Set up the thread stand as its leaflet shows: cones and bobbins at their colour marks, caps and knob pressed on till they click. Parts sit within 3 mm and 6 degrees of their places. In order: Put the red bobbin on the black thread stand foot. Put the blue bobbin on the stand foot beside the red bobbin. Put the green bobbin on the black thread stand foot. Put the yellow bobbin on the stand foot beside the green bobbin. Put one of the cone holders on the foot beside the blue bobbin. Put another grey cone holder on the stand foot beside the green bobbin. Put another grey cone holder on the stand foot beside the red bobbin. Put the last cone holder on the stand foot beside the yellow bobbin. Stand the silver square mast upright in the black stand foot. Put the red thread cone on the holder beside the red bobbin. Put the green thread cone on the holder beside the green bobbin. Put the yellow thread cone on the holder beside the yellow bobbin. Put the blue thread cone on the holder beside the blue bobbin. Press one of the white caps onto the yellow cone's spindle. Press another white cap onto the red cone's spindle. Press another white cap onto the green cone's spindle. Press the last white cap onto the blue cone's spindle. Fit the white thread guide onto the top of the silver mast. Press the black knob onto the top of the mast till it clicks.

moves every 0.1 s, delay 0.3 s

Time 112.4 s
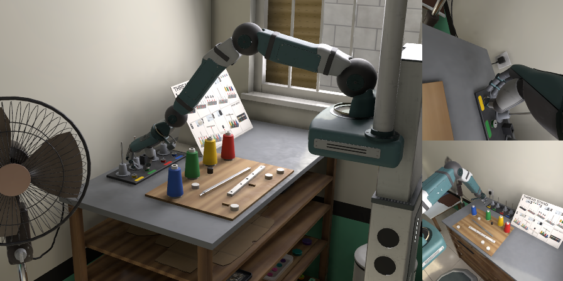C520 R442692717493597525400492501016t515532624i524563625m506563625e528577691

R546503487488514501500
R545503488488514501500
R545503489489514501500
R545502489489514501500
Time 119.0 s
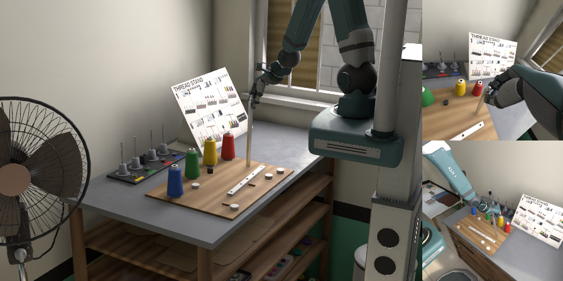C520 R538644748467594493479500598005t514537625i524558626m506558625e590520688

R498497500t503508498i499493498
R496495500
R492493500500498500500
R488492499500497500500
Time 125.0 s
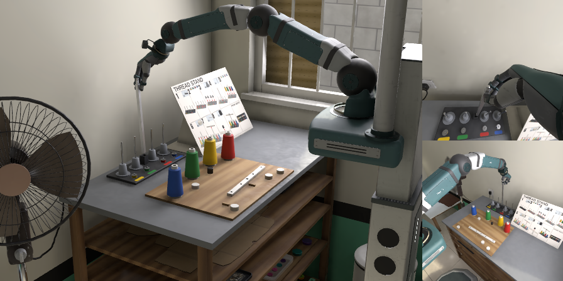C520 R436632762477594474449511585004t515538625i524558626m506556624e540565707

R501500499
R500500498
R500500498
R501500498
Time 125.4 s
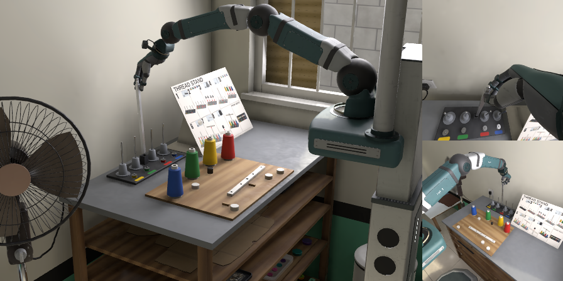C520 R436633762477594474449511585004t515538625i524558626m506556624e541565707

R501500498
R500500498500499500500
R500500498
hold
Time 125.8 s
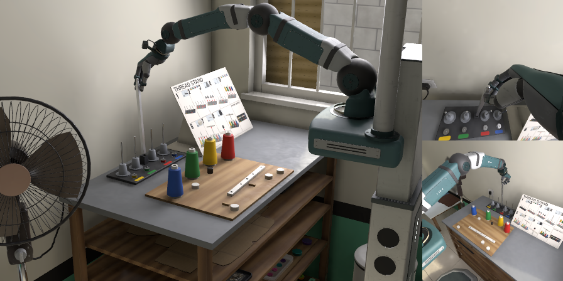C520 R437633761477594474449511585004t515538625i524558626m506556624e541564707

hold
hold
R500500499
hold
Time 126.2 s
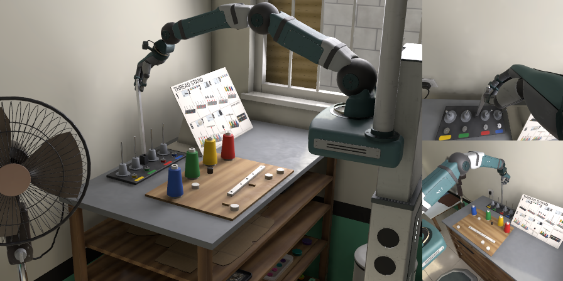C520 R437633761477594474448511585004t515538625i524558626m506556624e541563706

hold
hold
hold
hold
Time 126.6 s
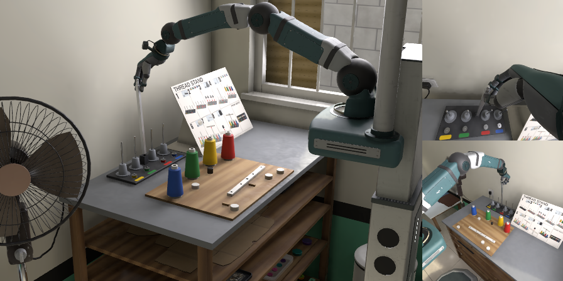C520 R437633760477594474448511585004t515538625i524558626m506556624e541563706

hold
R499500501
hold
hold
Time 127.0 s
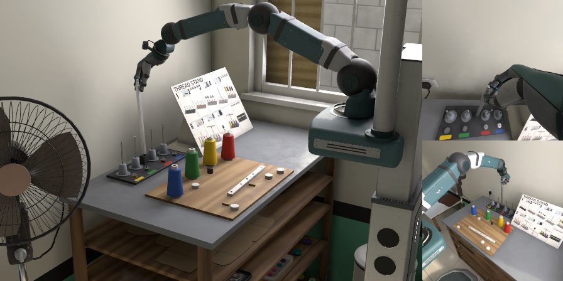C520 R437633760477594474448511585004t515538625i524558626m506556624e541563706

R500502500
R500505500
R500507500
R500506500
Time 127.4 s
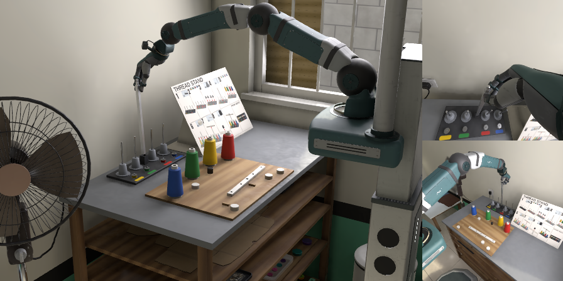C520 R436633761477594474448511585004t515538625i524558626m506556624e541564706

hold
Rt503509497i498492497m500499500
Rt503510497i498491497m500498500
Rt503512496i498490496m500498499
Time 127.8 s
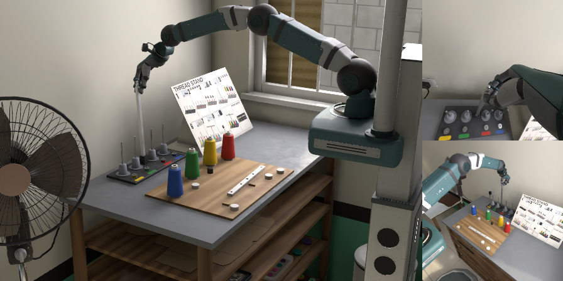C520 R436635761477594474448511585004t515538625i524558626m506556624e540565707

Rt503513496i498489496m500498499
Rt503514495i497488496m500498499
Rt504515495m500498499
R500500500t504514495
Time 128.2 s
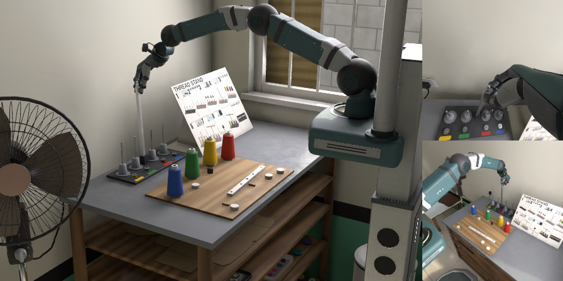C520 R436635761477594474448511585003t515538624i525558626m506554623e540565707

R500498500i497487495
R500496500
R500494500t505508498i497489496m500502501
Rt504504499i498491497m500504502
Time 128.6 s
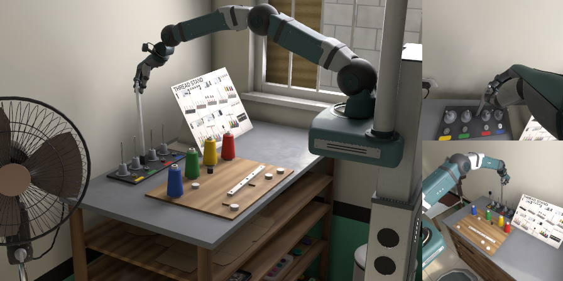C520 R436635761477594474448511585001t514540624i525559626m506552622e540565706

hold
hold
Rt503507498i498492497
hold
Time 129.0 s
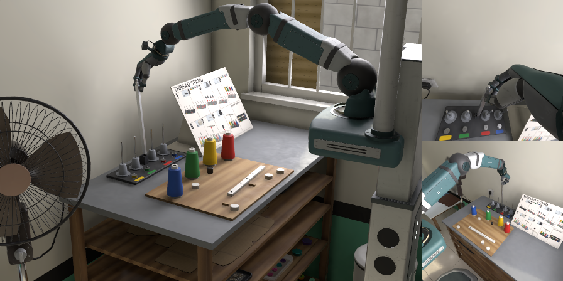C520 R436633761477594474448511585002t514539624i524558626m506554623e540564706

hold
hold
R501499500
hold
